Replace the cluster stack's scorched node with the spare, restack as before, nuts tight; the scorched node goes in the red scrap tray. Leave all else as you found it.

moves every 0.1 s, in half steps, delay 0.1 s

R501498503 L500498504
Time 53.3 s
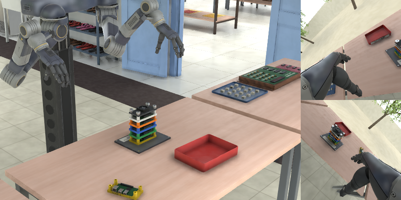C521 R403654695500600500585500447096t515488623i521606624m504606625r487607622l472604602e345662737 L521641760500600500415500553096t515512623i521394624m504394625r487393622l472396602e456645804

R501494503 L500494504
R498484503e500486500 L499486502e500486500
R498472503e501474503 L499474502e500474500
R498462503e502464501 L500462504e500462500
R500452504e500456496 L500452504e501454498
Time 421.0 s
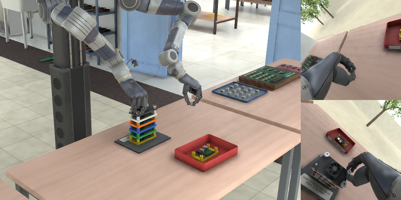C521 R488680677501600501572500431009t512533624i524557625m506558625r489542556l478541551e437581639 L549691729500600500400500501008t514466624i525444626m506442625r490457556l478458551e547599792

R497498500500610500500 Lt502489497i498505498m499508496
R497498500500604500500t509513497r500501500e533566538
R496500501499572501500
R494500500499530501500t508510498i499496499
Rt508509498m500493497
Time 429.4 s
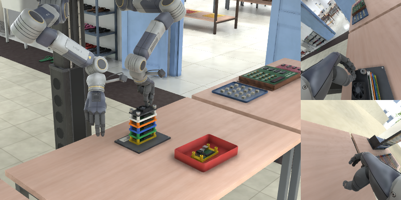C521 R454678631500600500506500400057t515511624i524583625m507583625r490540566l478539559e396582630 L498680702500600500457500410008t515467624i524444626m506443625r490457556l478458551e523582723

L499496501499558499500
L498494504500520500500
L500492503
hold
L500492503
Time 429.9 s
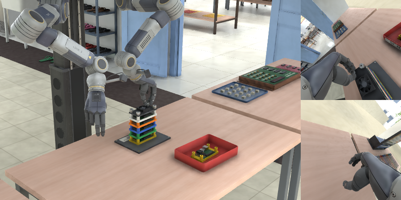C521 R455678631500600500506500400057t515511624i524583625m507583625r490540566l478539559e396582630 L498680702500600500428500431009t516467624i524443626m506443625r490457556l478458551e520579721

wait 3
L500496503500498500500t500494498i499503499m500503498
L498498504500496500500t501500500i500499500m500501500
L498498504499490499500t500501500i500498500m500499500
L500498503500478500500t500503500i500497500m500497500
L500500503499444501500t500504500i500497500m500496500
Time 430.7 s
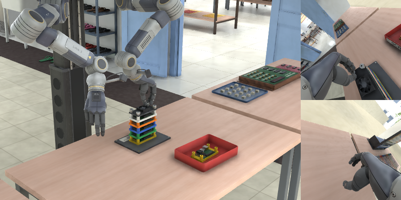C521 R454678631500600500506500400057t515511624i524583625m507583625r490540566l478539559e396582630 L498679702501600500431500428012t516468624i524442626m506442625r490457556l478458551e520580721

L500500503499408501500t500505500i500493500m500494500r500501502l500501501
L500500503500392500500t499501500r500503503l501502505
L501500504500388500500t499500500i500497500r500502506l501501504
L501500504499388501500r500501504l501502504
L500500503499388501500l500501504
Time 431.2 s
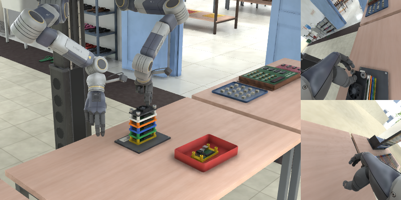C521 R454678631500600500506500400057t515511624i524583625m507583625r490540566l478539559e396582630 L498679702501600500495500400022t515472624i524435626m506435625r490459558l478460554e528586728

L500500503500388500500r500500502l500500504
L498498504500390500500r500500502
L498498504499390501500r500500502
L500498503499388501500r500500502l501500501
L500500503500388500500r500500502
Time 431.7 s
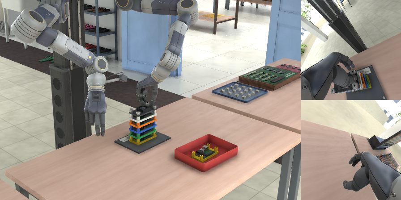C521 R454678631500600500506500400057t515511624i524583625m507583625r490540566l478539559e396582630 L498680702500600500590500456022t515472624i524435626m506435625r490460563l478461559e542589748

L500500503500390500500r500500502
L498498504499392499500
L498498504499396499500
L499498501499424501500
L497498500499456501500
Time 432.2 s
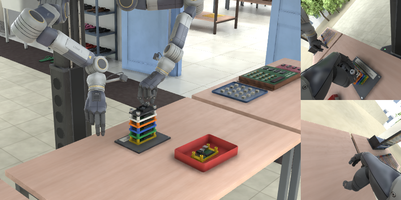C521 R455678631500600500506500400057t515511624i524583625m507583625r490540566l478539559e396582630 L498680703501600501583499555022t515472624i524435626m506435625r490460566l479461560e549581769

L499500499499472499500
L499500501500476500500
L499500501500476500500
L497498503500474500500
L497498503499474499500
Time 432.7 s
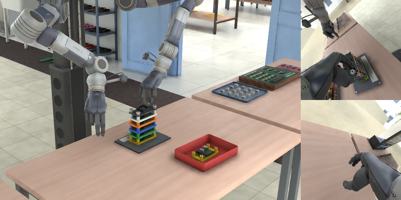C521 R455678631500600500506500400057t515511624i524583625m507583625r490540566l478539559e396582630 L498680702500600501563500578022t515472624i524435626m506435625r490460566l479461560e547571764

L499498501497476500500
L499498499499474501500e492490483
L500500500500460500500e497504491
L498500504501448499500e499512490
L500500506501444499500e503520494
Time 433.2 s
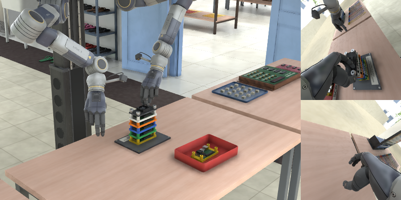C521 R454678631500600500506500400057t515511624i524583625m507583625r490540566l478539559e396582630 L498679702499600499541501591022t515472624i524435626m506435625r490460566l479461560e544566756

L500500503500436500500e510548507
L499500501500414500500
L500500503500396500500
L500500503500388500500
L501500501500386500500e471608456
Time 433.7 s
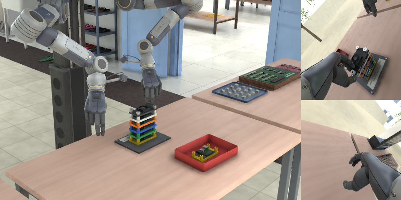C521 R455678631500600500506500400057t515511624i524583625m507583625r490540566l478539559e396582630 L498679702500600500475500597022t515472624i524435626m506435625r490460566l479461560e545581755

L501500501500386497500e463598450
L499500501500388497500e453584448
L497500500499390499500e453572457
L499498499499404499500
L500500503500446500500
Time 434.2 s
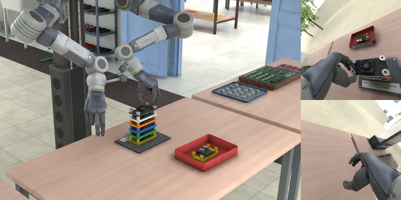C521 R454678631500600500506500400057t515511624i524583625m507583625r490540566l478539559e396582630 L498680702500600500401500515022t515472624i524435626m506435625r490460566l479461560e535606743

L501500504500484500500
L501498501499498499500
hold
hold
hold
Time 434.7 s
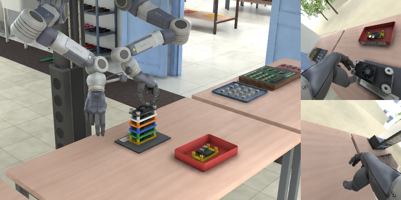C521 R455678631500600500506500400057t515511624i524583625m507583625r490540566l478539559e396582630 L498679702500600500400500491022t515472624i524435626m506435625r490460566l479461560e532611742

hold
L501500501
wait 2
Lt500498500i500504499m500502500
L499500501500502500500t500495500i500507499m500505500
Lt500495500
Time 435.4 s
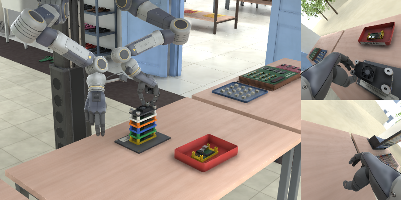C521 R454678631500600500506500400057t515511624i524583625m507583625r490540566l478539559e396582630 L498680702500600500400500491019t515471624i524437625m506436625r490460566l479461560e532611742

L500498503500504500500t500495500i499504500m500505500
L500498503500504500500t500501500i499504500m500505500
L500500503500506500500t500501500i500504500m500505500
L500500503500510500500t500495499i500501500m500501499e504488499
L498500504500520500500t501489497i499501499m500502498r500500499l500500499e508480500
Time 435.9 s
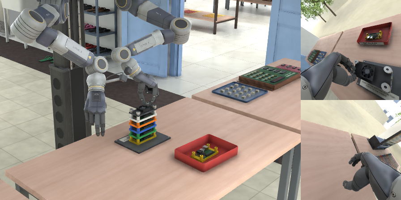C521 R454678631500600500506500400057t515511624i524583625m507583625r490540566l478539559e396582630 L498680702500600500400500496011t515469625i524443626m506442626r490460566l479461560e532610742

L499500501500556500500t501487497i499502499m500503498r500500497l500500497
L501498501499592501500t500489497i499504498l501500497e538434525
L501498501499608501500i499505498m500504498r500500497e546410534
L501498501500612500500t500488496m500505498r500500497l501500498e542402541
L501498501500612500500t501487496m500506498l500500498e544418569
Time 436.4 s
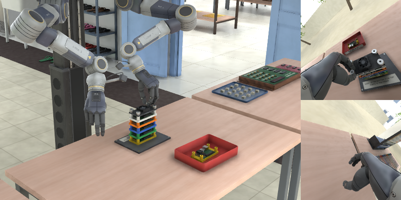C521 R454678631500600500506500400057t515511624i524583625m507583625r490540566l478539559e396582630 L498680702500600500422500563009t515467625i523443625m506442625r490460562l479461557e540596746

L501498501499612501500t501486496r500500497l500500498e538430586
L501498501497614500500t500486496i499505498m500505498l500500498
L500498500497614500500r500499497l500499498
L500498500500612500500
L500498500500612500500i499506498l500499498
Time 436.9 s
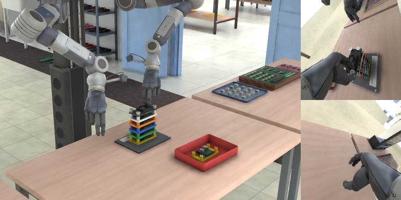C521 R455678631500600500506500400057t515511624i524583625m507583625r490540566l478539559e396582630 L498680702500600500507500600009t516466625i523443625m506442625r490460559l479460554e547575761

L500498500499612501500r499499499
L500498500499612501500e489498469
L499498499500614500500e492522466
L497498500500614500500t499487496r500499499l500499499e498556472
L499498499501612501500e494568464
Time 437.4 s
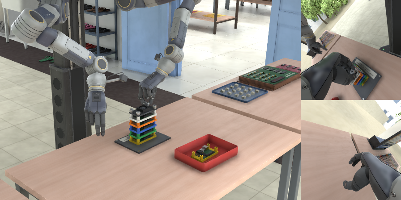C521 R455678631500600500506500400057t515511624i524583625m507583625r490540566l478539559e396582630 L498680702500600499595500532009t516466625i524443625m506442625r490459557l478459552e544569755

L499498499503610500500e480558444
L497498500501610499500e468544429
L497498500500612500500
L499498501500612500500
L499498501500612500500
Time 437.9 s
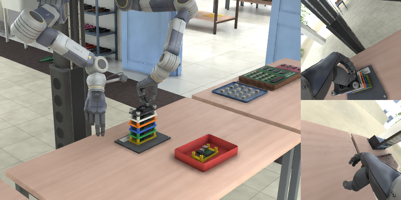C521 R454678631500600500506500400057t515511624i524583625m507583625r490540566l478539559e396582630 L498680702500600500581500441009t515466624i524442625m506441625r490458556l478458551e538582740

Re501500499 L499498501500612500500e449510441
L497498503500612500500
L497498503499610499500
L498498504499610499500e465492467
L500498503501608499500e478498480
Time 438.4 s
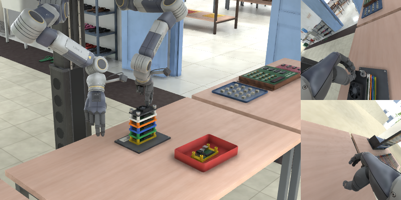C521 R454678631500600500506500400057t515511624i524583625m507583625r490540566l478539559e396582630 L498680702500600500477499403009t515466624i524442625m506441626r490458556l478458551e524582725

L500498503501596499500
L500498503500558500500t501488496m499507497r500499499
L500498503500520500500
hold
hold
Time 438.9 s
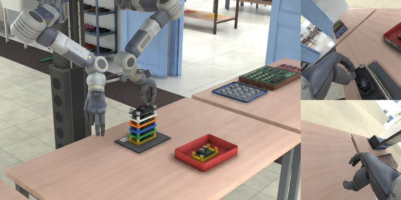C521 R454678631500600500506500400057t515511624i524583625m507583625r490540566l478539559e396582630 L498680702500600501428500431009t515466624i524443625m506442625r490457556l478458551e520580721

hold
hold
L500498506
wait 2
L500496506499498501500t500490497i499504499m500504498
L500496506499496501500t500497499i500501499m500502499
L500498506500490500500t500501500i500499500m500499500
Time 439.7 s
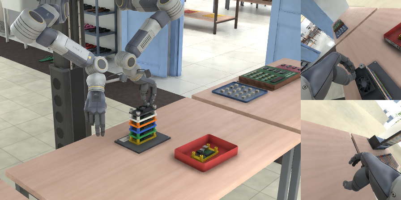C521 R454678631500600500506500400057t515511624i524583625m507583625r490540566l478539559e396582630 L498680702500600500429500430009t515466625i524442625m506442625r490457555l478458551e521580721

L498498504500478500500t500502500i500498500m500498500
L500498503499444499500t500502500i500497500m500496500
L500500503500408500500t500503500i500496500m500495500
L500500503500392500500t500504500i500495500m500495500r500502504l500502504
L501500501500388500500t500502499r500501503l500501503
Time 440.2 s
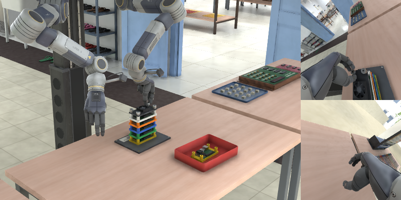C521 R454678631500600500506500400057t515511624i524583625m507583625r490540566l478539559e396582630 L498679702500600500474500403018t515471625i524438625m506437625r490457556l478458551e524583724

L501500501499388501500t500501500m501499500r500502506l501502506
L501498504499388501500r500501504l501500503
L501498504500388500500l500500503
L498498504500390500500t500499500r500500502l500500502
L498500504500390500500r500500502
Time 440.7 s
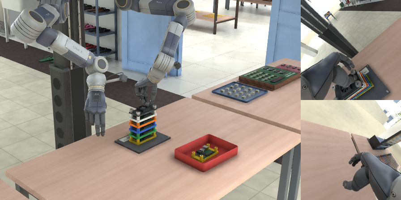C521 R455678631500600500506500400057t515511624i524583625m507583625r490540566l478539559e396582630 L498679702500600500565500424022t515472625i524435625m506435625r490460562l478460557e536589739

L500500503499388501500r500500502
L500498503497388500500r500500502l501500501
L500498503499390499500r500500502
L498498504500392500500e518464568
L498500504500396500500
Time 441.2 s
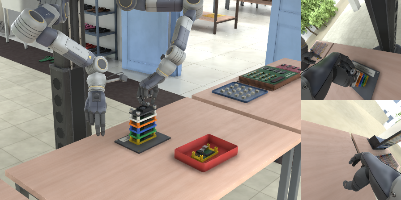C521 R455678631500600500506500400057t515511624i524583625m507583625r490540566l478539559e396582630 L498680702500600500596499529021t515472625i524435625m507435625r490460566l479460559e548587764

L499498501499424501500
L497498500499456501500
L499500501499472499500
L499500501499476499500
L499500501500474500500
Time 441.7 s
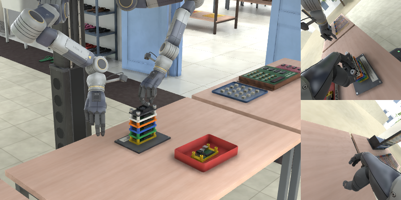C521 R455678631500600500506500400057t515511624i524583625m507583625r490540566l478539559e396582630 L498679702500600500566500575021t515472625i524435625m507435625r490460566l479460559e548575767

L497500503500474500500
L499498501500474500500
L497498500500476500500e485476467
L497498500500470500500e492492483
L500498503499458499500e496502490
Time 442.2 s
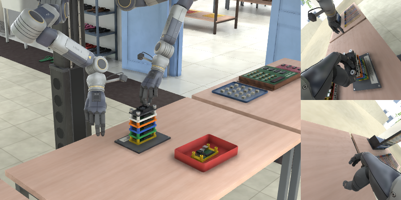C521 R454678631500600500506500400057t515511624i524583625m507583625r490540566l478539559e396582630 L498679702499600500546500589021t515472625i524435625m507435625r490460566l479460559e544566757

L500500506500448500500e497508489
L498500504500444500500e503524494
L499500501500436500500e510548504
L501500501500414500500e508576500
L500500503500396500500
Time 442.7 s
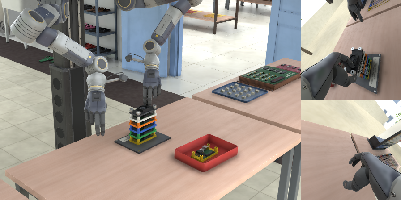C521 R454678631500600500506500400057t515511624i524583625m507583625r490540566l478539559e396582630 L498679702499600500492500600021t515472625i524435625m507435625r490460566l479460559e545571756

L500500503501388499500e483604459
L500500500501386499500e469602447
L500500500499386499500e460598450
L499500501499388499500e453584451
L499500501499390499500e451572458
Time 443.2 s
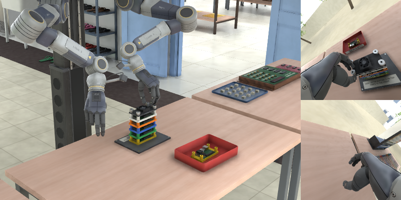C521 R454678631500600500506500400057t515511624i524583625m507583625r490540566l478539559e396582630 L498680702499600500410499543021t515472625i524435625m507435625r490460566l479460559e540598747

L499498501499408499500
L500498503501450499500
hold
hold
hold
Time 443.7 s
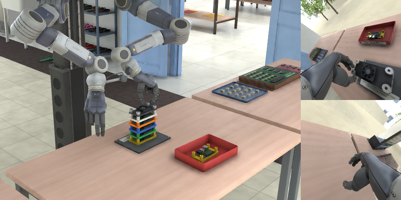C521 R454678631500600500506500400057t515511624i524583625m507583625r490540566l478539559e396582630 L498679703500600501400500491021t515472625i524435625m507435625r490460566l479460559e532611742

hold
L500500500
L500500497
hold
hold
hold
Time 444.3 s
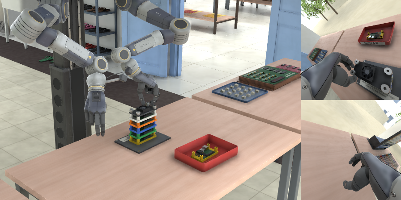C521 R454678631500600500506500400057t515511624i524583625m507583625r490540566l478539559e396582630 L498680702500600501400500491021t515472625i524435625m507435625r490460566l479460559e532610741

Lt500494500i500504500m500505500
L500500503499502501500
Lt500494500i500504500m500505500
L501500504499502499500t500500499i500504500m500505500
L501500504499504499500t500500499i500504500m500501500
L500500503500506500500i500505500
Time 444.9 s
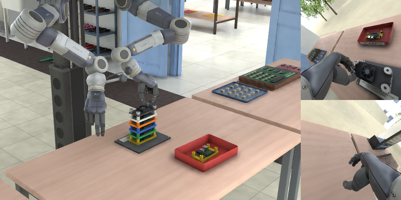C521 R454678631500600500506500400057t515511624i524583625m507583625r490540566l478539559e396582630 L498680702500600500400500493013t515469625i524441625m507441626r490460566l479460559e532610742

L500500503500510500500i500505500
L500500503500520500500t500499500i500505500e508482500
L500500503500556500500t500496499i499501499m500502499
L500498503500592500500t500491497i498502498m499505498r500500498l500500499e539428521
L498498504500608500500t500490497i499503498r500500497l500500497
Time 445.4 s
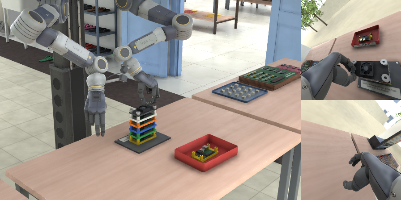C521 R454678631500600500506500400057t515511624i524583625m507583625r490540566l478539559e396582630 L498680702500600500403500525011t516469624i524444625m507441625r490460566l479460559e535606743

L501498504500612500500t500489497r500500497e542400541
L501498504500614500500t499489497i499505498m500505498r500500497l501500498e542416567
L501498504500614500500t498488497i498506498r500500497l501499498e539430587
L503498503499612501500r500500497l500499498
R500498503 L503498503497612500500r500500497l500500498e508412534
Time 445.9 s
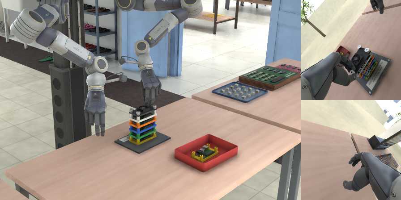C521 R454678631500600500506500400057t515511624i524583625m507583625r490540566l478539559e396582630 L498680702500600501475499597009t517467624i524444625m506442625r490460561l479460555e546584757

L504498502497614500500t497489496r500500497l500500498
L503498500500614500500
L503498500500612500500r500499498l500499498
L504498499500612500500
L503496497499612501500e492522466
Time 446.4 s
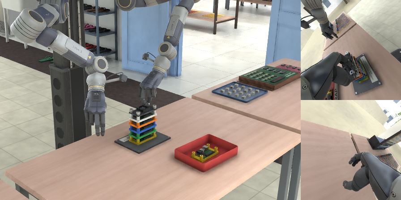C521 R454678631500600500506500400057t515511624i524583625m507583625r490540566l478539559e396582630 L498680702500600500572500569009t516467624i523444625m506442625r491459557l479459552e545568759

L500496497497612500500t497489497r499499499l500499499e499556476
L503498497499612499500e495568469
L503498497500612497500
L502498496500612500500m500506497r500498499e465540423
Re503502497 L499498496500614500500e456536423
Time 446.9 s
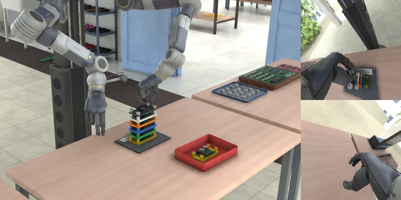C521 R455678631500600500506500400057t515511624i524583625m507583625r490540566l478539559e396582630 L498680703500600500595500470008t515466624i523444625m506441626r490458556l478458551e542579749

L497498497499614499500
L497498497499612499500
L496498498500612500500e445508437
L496498498501612499500
L494498500500612500500
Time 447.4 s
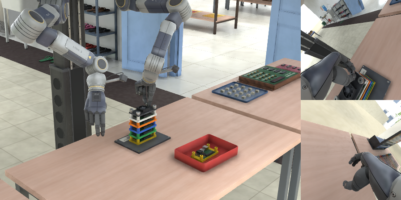C521 R454678631500600500506500400057t515511624i524583625m507583625r490540566l478539559e396582630 L499680702500600500530500405008t515466624i523445625m506441625r490457555l478458551e530583730

L494498500500614500500e464490465
L496498501500610500500e478500480
L494498503500598500500
L494498503500560500500t497489496i499504498
L496498504500522500500
